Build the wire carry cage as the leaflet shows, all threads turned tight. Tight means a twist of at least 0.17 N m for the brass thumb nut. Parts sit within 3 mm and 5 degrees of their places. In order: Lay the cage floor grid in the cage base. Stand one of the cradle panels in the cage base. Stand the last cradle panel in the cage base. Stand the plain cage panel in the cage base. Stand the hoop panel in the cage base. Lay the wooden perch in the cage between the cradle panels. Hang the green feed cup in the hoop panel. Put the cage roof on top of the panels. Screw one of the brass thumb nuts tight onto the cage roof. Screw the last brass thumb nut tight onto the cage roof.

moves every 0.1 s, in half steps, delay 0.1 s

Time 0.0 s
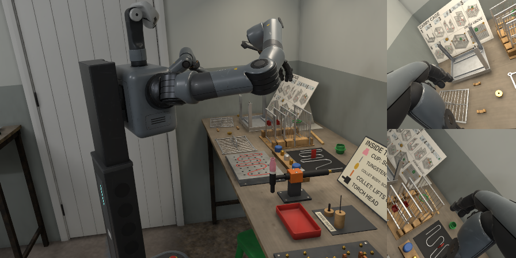C519 R582568581500600500587500549096t517487622i529606624m506607625r482607621e549546484 L512594676499600499413499450096t517513622i529394623m506393625r482393621e417597664

hold
R500496500 L500496500
R500488500e500488500 L500488500e500488500
R500476500e500474500 L500476500e500474500
R498464501e500464500 L499464498e500464500
R497454499e500460500 L497454499e503458501
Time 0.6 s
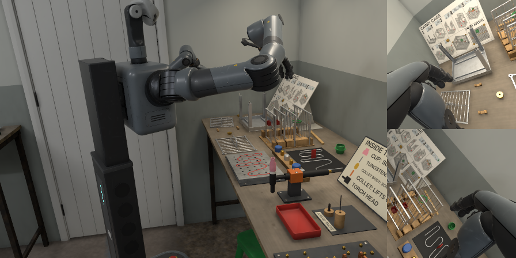C519 R582564581500600500587500549096t517487622i529606624m506607625r482607621e549543484 L512590676499600499413499450096t517513622i529394623m506393625r482393621e417594665

R499448498e501456502 L500448500e503454503
R500450500e501456502 L500452500e503456501
R500456500e500458500 L500458500e500458500
R500460500e500458500 L500460500e500460500
R500462500e500460500 L500462500e500462500
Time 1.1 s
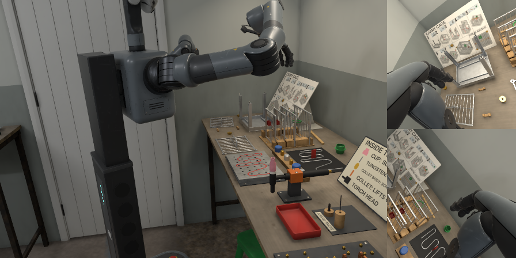C519 R582550581500600500587500549096t517487622i529606624m506607625r482607621e549529484 L512576676499600499413499450096t517513622i529394623m506393625r482393621e418580665

R500462500e500462500 L500460500e500462500
R500462500e500462500 L500462500e499462498
R500460500e500460500 L500460500e497460499
R500460500e499458498 L499460498e498458501
R499460498e499460498 L499460498e500460500
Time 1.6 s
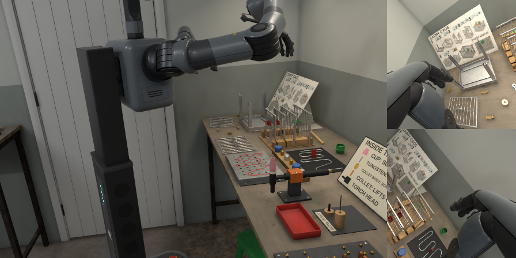C519 R582539581500600500587500549096t517487622i529606624m506607625r482607621e549518484 L512565676499600499413499450096t517513622i529394623m506393625r482393621e418569665

R499458498e500460500 L500458500e500460500
R500458500e500458500 L500458500e500458500
R500458500e500458500 L500458500e500458500
R498460501e500458500 L498460501e500460500
R498464501e500462500 L498462501e497462499
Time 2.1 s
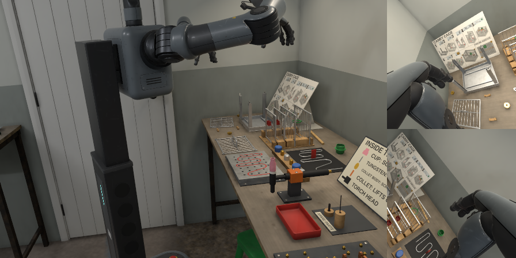C519 R582528581500600500587500549096t517487622i529606624m506607625r482607621e549507484 L512554676499600499413499450096t517513622i529394623m506393625r482393621e418558665

R500470500e499464498 L500470500e495464497
R500482500e499474498 L500482500e494474495
hold
hold
hold
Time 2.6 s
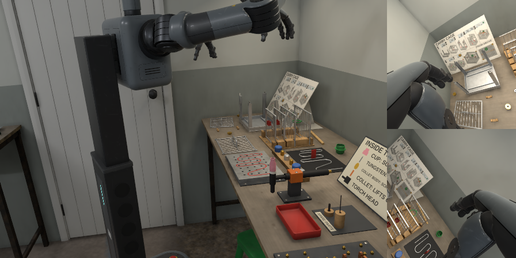C519 R582524581500600500587500549096t517487622i529606624m506607625r482607621e549502484 L512550676499600499413499450096t517513622i529394623m506393625r482393621e417553664

hold
hold
hold
L503512503496498499500
L508540512490494501500
L509578522482490502500
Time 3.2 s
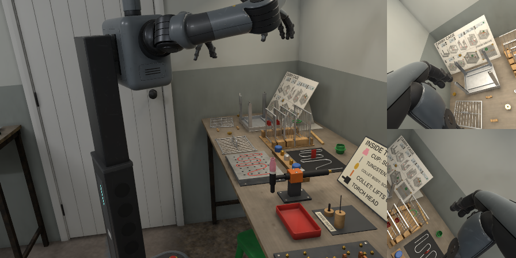C519 R582524581500600500587500549096t517487622i529606624m506607625r482607621e549502484 L512552676499600497414498449096t517513622i529394623m506393625r482393621e417554663

L509620529473486500500
L501664531469480501500
L485706526464474505500e474566435
L461744510463468507500e469570420
L435774485462466512500e459566408
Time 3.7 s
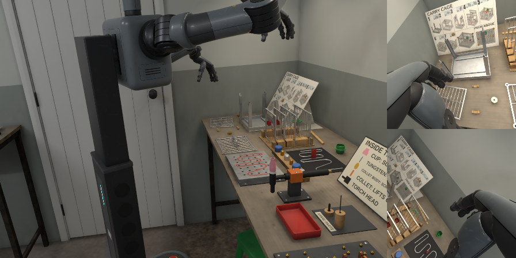C519 R582524581500600500587500549096t517487622i529606623m506607625r482607621e549502484 L511594682499595469425479438096t517513622i529394623m506393625r482393621e411569649

L400794454463464516500e453560397
R499498498 L366800414466462519500e452552385
L335788373471464522500e449540377
L316758337474468523500e453526376
L308720312476472524500e459516381
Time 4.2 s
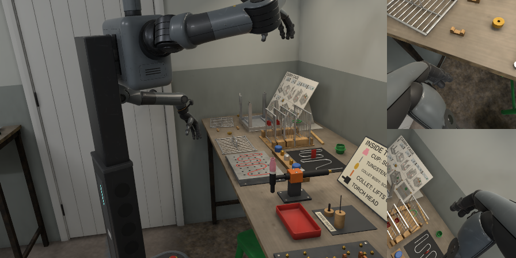C519 R582524581500600500587500549096t517487622i529606624m506607625r482607621e549502484 L483664663500581442451449430096t517513622i529394623m506393625r482393621e401580626

L314676300480476525500
L332630303482482522500
L356590320485486519500
L387558353488490514500
L421532393493494511500
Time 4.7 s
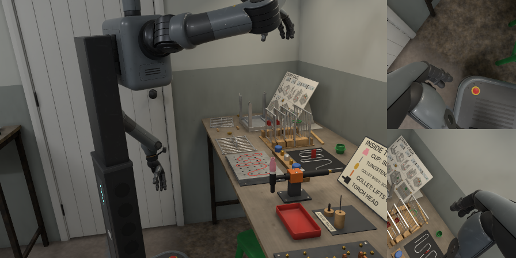C519 R582524580500600500587500549096t517487622i529606624m506607625r482607621e549502484 L433708607497567426479427435096t517513622i529394623m506393625r482393621e392581595

L456516440495496506500
L484506476
hold
hold
hold
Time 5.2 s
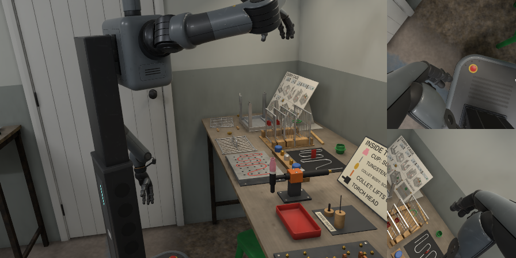C519 R582524581500600500587500549096t517487622i529606624m506607625r482607621e549502484 L424711595497565424483424437096t517513622i529394623m506393625r482393621e392580592

hold
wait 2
R497502505503500501500
R493502511508502504500
R486504517515504508500
R480506525521506512500
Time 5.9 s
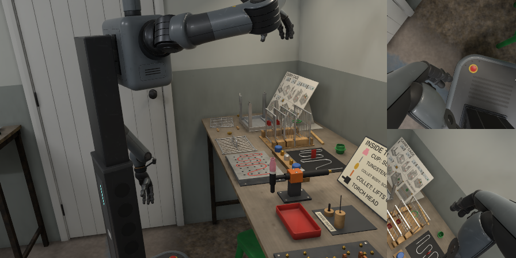C519 R581524582499600502587500549096t517487622i529606624m506607625r482607621e549502484 L425711596497565424483424437096t517513622i529394623m506393625r482393621e392580592

R474506531526506517500e499508498
R469504537530508522500e498508494
R464502540535510527500
R457498545542512533500
R453492546546516540500e498522492
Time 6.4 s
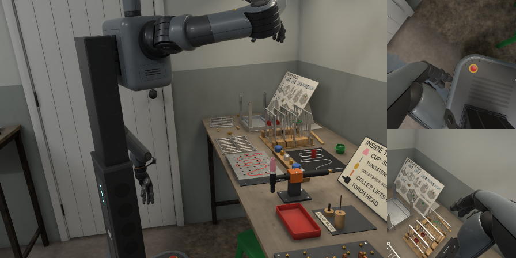C519 R572525593480593532591505542096t517487622i529606623m506607625r482607621e549507482 L424711596497565424483424437096t517513622i529394623m506393625r482393621e391581591

R452484546548518548500e496522489
R451476545551520555500e498526486
R450466541551522564500e495530489
R454456535554524571500e493536483
R460448527554524580500e491538484
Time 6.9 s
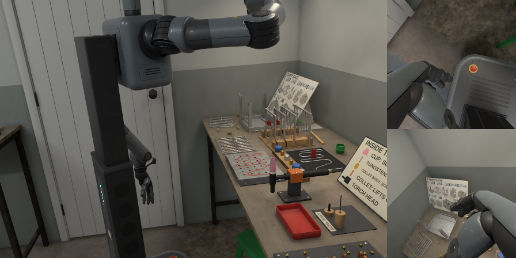C519 R559518605455556570589530534096t517487622i529606623m506607625r482607621e548513480 L424711596497565424483424437096t517513622i529394623m506393625r482393621e392580592

R472442517555524590500e489536485
R485434507555526598500e486534483
R501436496553524605500e485538479
R516438485553522611500
R533444471553522618500
